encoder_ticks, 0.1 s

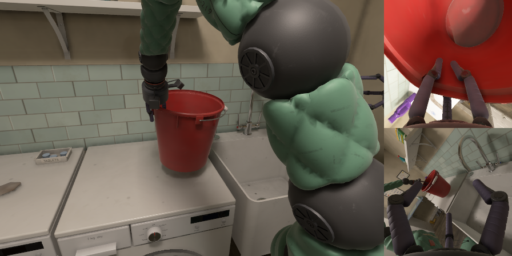R joints 52 15 15 95 71 85 54, 494 -411 1216, 67 74 -7, 71 -66 -23, 102. L joints 15 16 11 95 -17 30 132, 610 348 1132, 44 -5 -89, -59 -76 -25, 27. Torso joints 308. Camera -118 415 1393, 89 -24 -39, -26 -97 2
2638,2222,2215,3127,2853,3014,2663,102,2214,2225,2169,3127,1859,2387,3552,27,308

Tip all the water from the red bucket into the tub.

2639,2222,2215,3127,2852,3015,2663,102,2154,2247,2174,3119,1931,2389,3456,0,308
